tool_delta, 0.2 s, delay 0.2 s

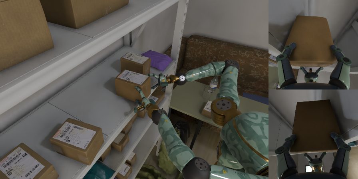R 66 573 728, -99 7 -7, 7 100 -4, 69, tips 0 -40 96, 0 40 97. L 12 573 634, -54 4 84, -4 -100 3, 69, tips 0 40 96, 0 -39 97. Camera 640, 0 65 76, 100 0 0

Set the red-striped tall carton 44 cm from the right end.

R496511504499499500497t500501500i500497501 L494489503500498500497t500499501i500501501
